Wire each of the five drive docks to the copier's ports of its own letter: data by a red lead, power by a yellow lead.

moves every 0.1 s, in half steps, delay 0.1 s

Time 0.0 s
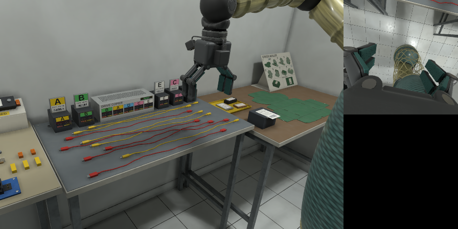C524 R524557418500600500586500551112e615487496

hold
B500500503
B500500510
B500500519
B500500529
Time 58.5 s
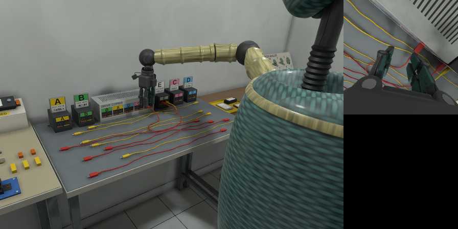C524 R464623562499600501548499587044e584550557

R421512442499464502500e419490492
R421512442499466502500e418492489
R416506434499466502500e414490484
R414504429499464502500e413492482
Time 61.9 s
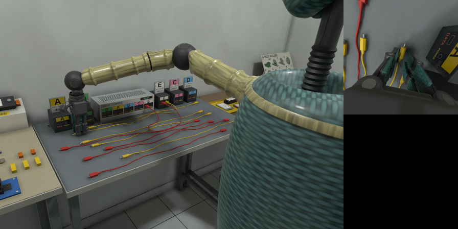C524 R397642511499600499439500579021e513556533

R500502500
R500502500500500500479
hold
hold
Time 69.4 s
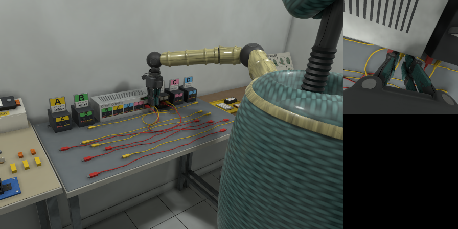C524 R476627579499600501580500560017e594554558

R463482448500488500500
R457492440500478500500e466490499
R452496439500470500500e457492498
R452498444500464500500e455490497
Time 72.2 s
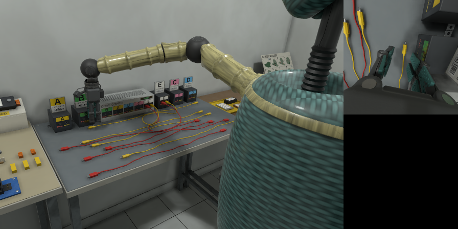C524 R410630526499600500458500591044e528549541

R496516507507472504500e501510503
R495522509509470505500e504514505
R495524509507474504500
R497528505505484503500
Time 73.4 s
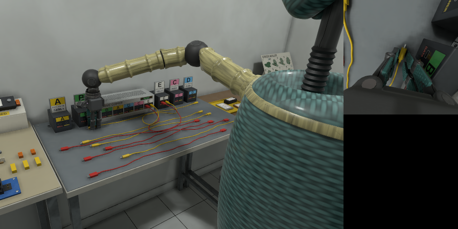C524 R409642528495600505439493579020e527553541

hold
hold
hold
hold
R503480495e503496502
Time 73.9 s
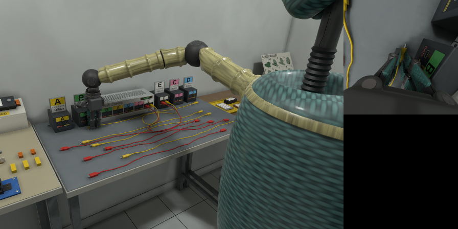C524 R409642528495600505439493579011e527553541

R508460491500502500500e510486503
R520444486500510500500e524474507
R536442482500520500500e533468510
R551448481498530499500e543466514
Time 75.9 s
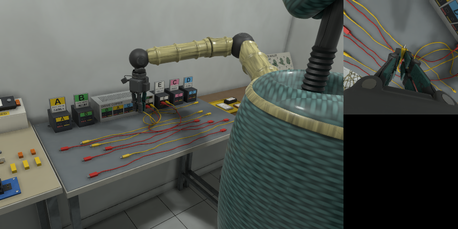C524 R463617531500600501554499584011e580544556

R489520570500538500500e501510503
R485520570501538503500
R483520569501536503500
R479522567502526501500
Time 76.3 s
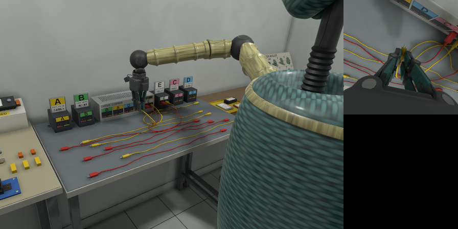C524 R461622547499600500576501566011e579546556

R477524563502516501500
R474528552
R475532539e472514500
R483530520e481514501
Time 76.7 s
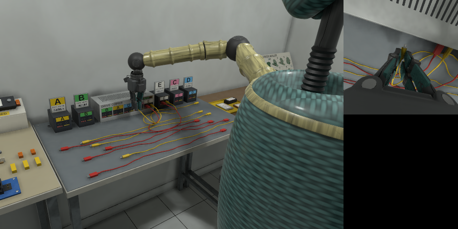C524 R455628558499600500580500560011e574548556

R492526509e490512501
R497514501
hold
hold
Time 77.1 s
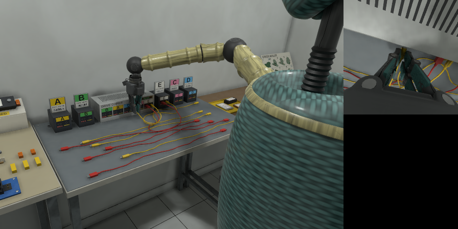C524 R454632560499600500580501560011e572549556

hold
R501498498
hold
hold
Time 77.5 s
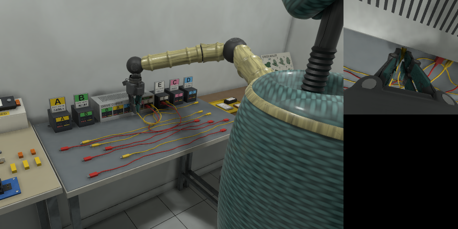C524 R454632560499600500580501560011e572549556

R499498502
R495498504
R494500506
R494500506
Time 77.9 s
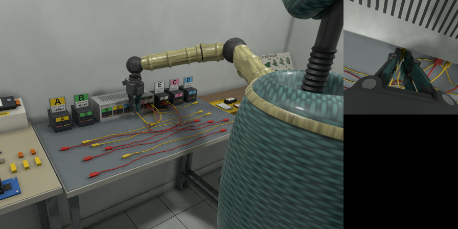C524 R454632561499600500580500560011e572549556

R494498506
R493498508
R492498509
R490498513
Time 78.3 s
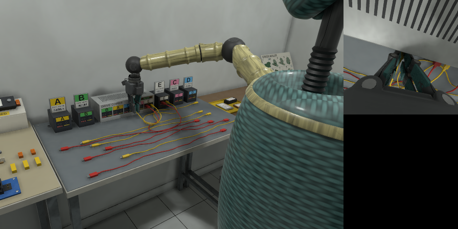C524 R453632562500600499580500560011e570549556

R488496512
R487496514
R485498517
R485498517
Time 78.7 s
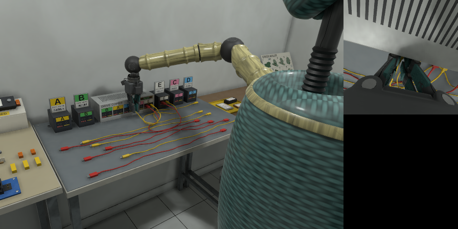C524 R452632563501600499580500560011e569549555

R500500500500500500500
R500498500502500501500
hold
hold
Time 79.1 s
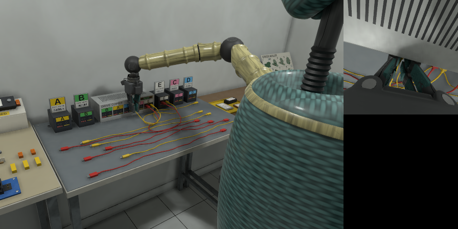C524 R452632563501600499580500560011e569549555

hold
hold
R500500500500500500500
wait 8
R500500500500500500510
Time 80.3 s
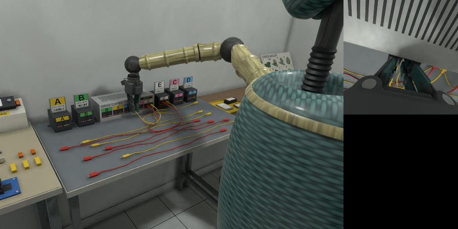C524 R452632563501600499580500560011e569549555

R500500500500500500505
hold
R499498497
R500486496502500501500
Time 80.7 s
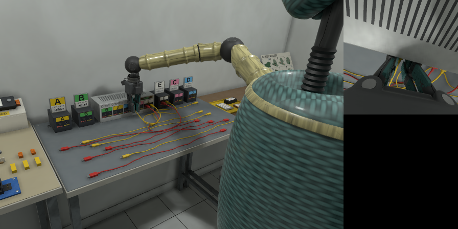C524 R452633563500600499580500560016e569549555

R500468496503500502500
R509458501
R525460505
R545472515500506500528
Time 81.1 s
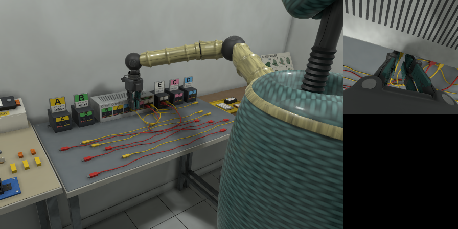C524 R454626563500600500580500560016e573546555

R568484526500514500500e571514509
R580494533500522500500e584524510
R583498537500530500500
R577498538500536500500
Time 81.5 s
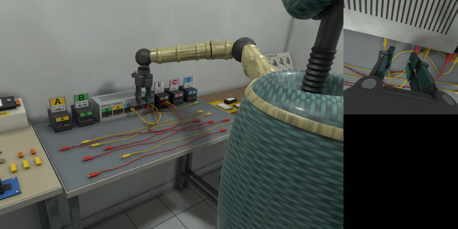C524 R469623569499600501587501550044e590550557

R576500540500538500500
R575502546501538498500
R572506551501536498500
R566506553500536500500
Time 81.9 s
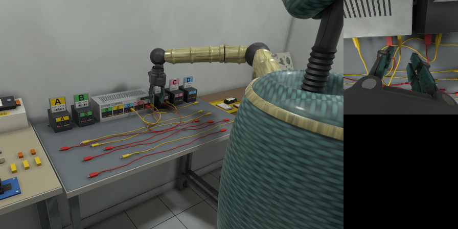C524 R485624579499600501597501523044e605555557

R566506553500538500500e553534496
R568506554501538498500e551536495
R570510555501538498500
R568508554501536498500
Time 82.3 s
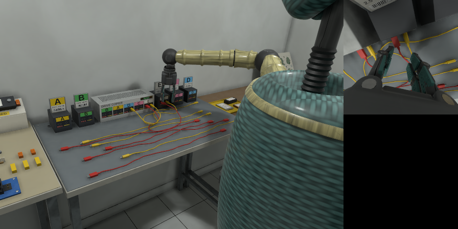C524 R500625591499600501600501495044e617563556

R568508554501536498500
R566506553501538498500
R566506553501538498500
R566504553503536499500
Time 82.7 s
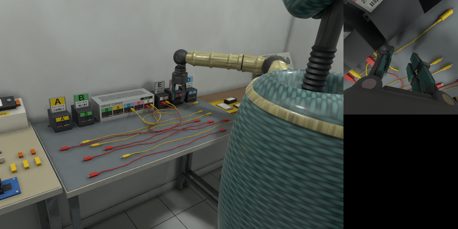C524 R515628604500600501594500467044e626568554

R566504550503536499500
R563504546501536498500
R560504544501536498500
R549502536503528499500
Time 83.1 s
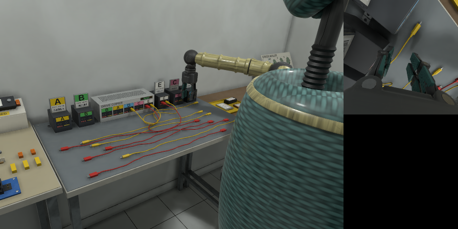C524 R530630616500600501582500443044e633573552

R537500524503516499500
R518496508
R504496498
hold
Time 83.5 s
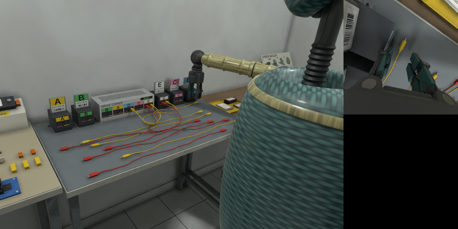C524 R537631623500600501575501434044e636576551

hold
hold
hold
R496498491
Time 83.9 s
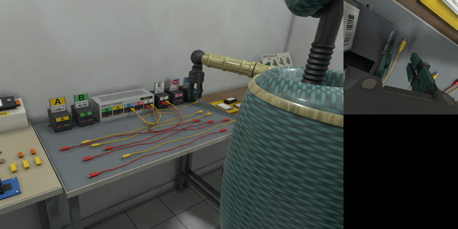C524 R537630622501600502575501434044e636576551

R494498490
R494500490
hold
hold
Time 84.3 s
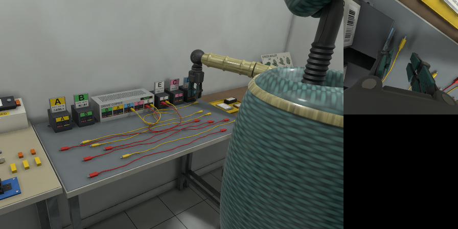C524 R536630621501600502575501434044e636576551

hold
R501514505499510502477
R504526514501520503500
R507534516501522503500
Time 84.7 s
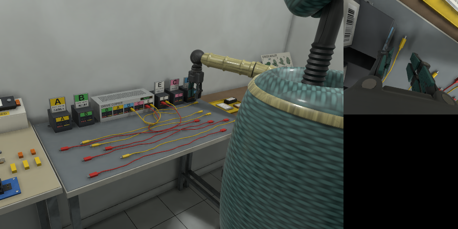C524 R537631622500600502572501431039e636576551

R505538515501516503500
R504540509502508501500
R501536503
R499528497
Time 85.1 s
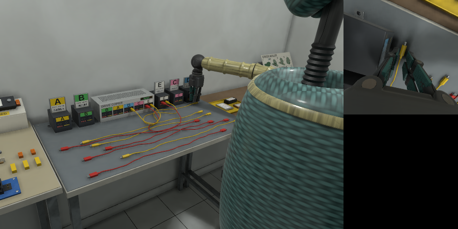C524 R538639625499600503565503424021e636576551

R500518496
R500508496
R499502495
R499502495500500500479
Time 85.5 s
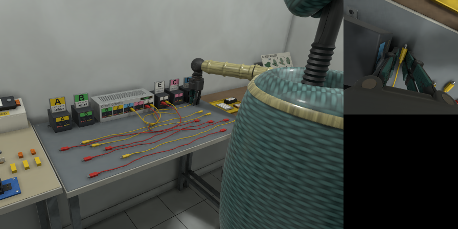C524 R538642625499600503565503424021e636577551

hold
hold
hold
hold
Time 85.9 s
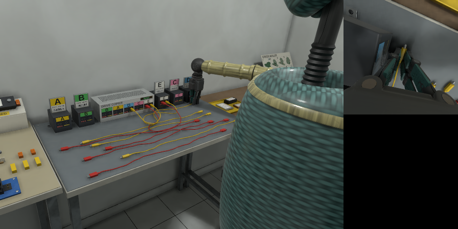C524 R538642625499600503565503424011e636577551

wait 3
R499502497
R501504498
hold
hold
R500488496
R502472492
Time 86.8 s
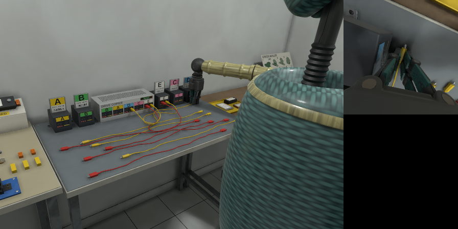C524 R538642625499600504565503424011e636577551

R502464492498498499500
R502468492498494499500
R501476494498480499500
R502484492498468499500
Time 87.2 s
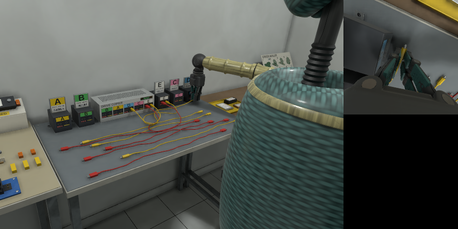C524 R539635625499600503570503428011e637577550

R502488492500464500500
R502490492500462500500
R504490493498462499500
R504490493498464499500
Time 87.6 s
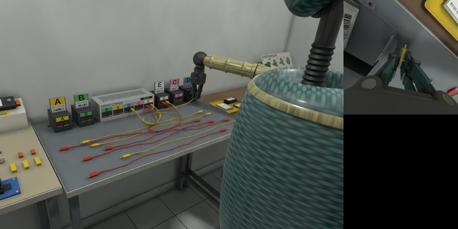C524 R540632624498600502587502450011e638578550

R504490493498462499500
R506490494498462499500
R506490494499462497500
R507490492501464498500
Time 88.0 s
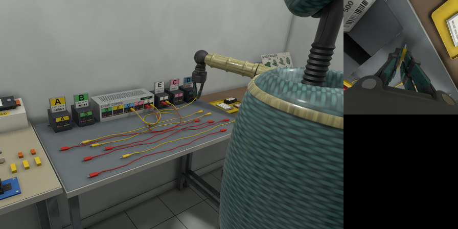C524 R542630623499600501597501477011e639579550

R507490492500464500500
R507492492498462499500
R507494492498462499500
R509494493500462500500
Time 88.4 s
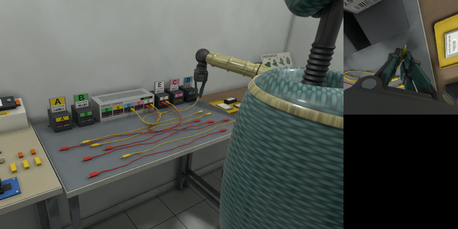C524 R543628623499600501600501505011e640580549

R511494493500462500500
R510496492498464499500
R509496493499464497500
R509496493501462498500
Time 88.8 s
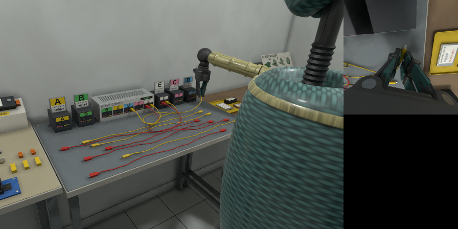C524 R546627622499600501595500532011e642582548

R510496494500462500500
R508498498498464499500
R503500506498470499500
R495506513500478500500
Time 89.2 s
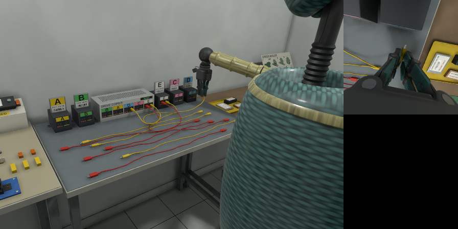C524 R548626623499600500583500556011e643582548

R486520520
R479530525
R483532518
R491526507
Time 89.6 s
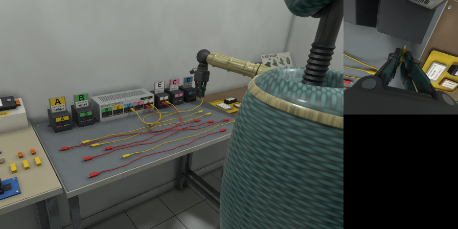C524 R545632628500600500580500559011e639578550

R498514496
R499504495
R499502495500498500500
hold
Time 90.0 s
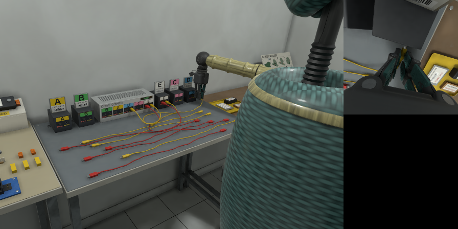C524 R545634628499600501580500560011e639579550

hold
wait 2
R497500494
hold
R496500495
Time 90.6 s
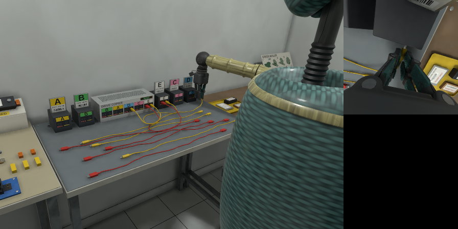C524 R545633628499600501580500560011e639579550

hold
hold
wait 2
R497500498
R493500500
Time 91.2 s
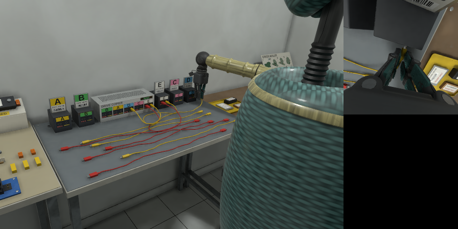C524 R544633628499600501580500560011e639578550

R492500502
R494502503
R493502505
R491502507
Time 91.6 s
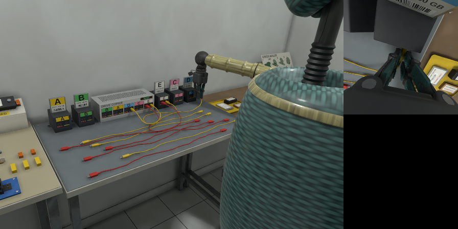C524 R543633629499600500580500560011e637577550

R489502510
R489500510
R487500514
R486502515
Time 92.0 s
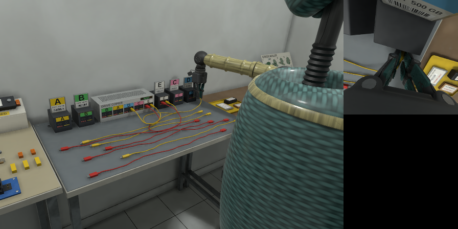C524 R542633630500600499580500560011e635575551

R486502515
R503504502500500500500
hold
hold
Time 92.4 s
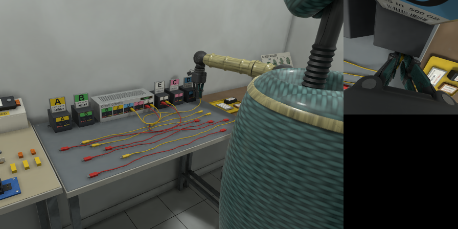C524 R542633630501600500580500560011e634575552

R499504502
R501504503
hold
R500502500
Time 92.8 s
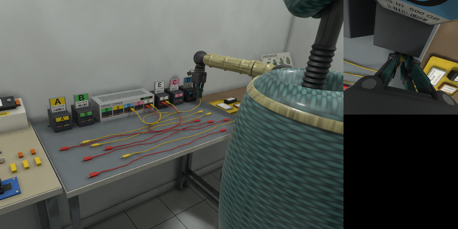C524 R542633630500600499580500560011e634574552

hold
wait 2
R503502499500500500510
R503502499500500500506
hold
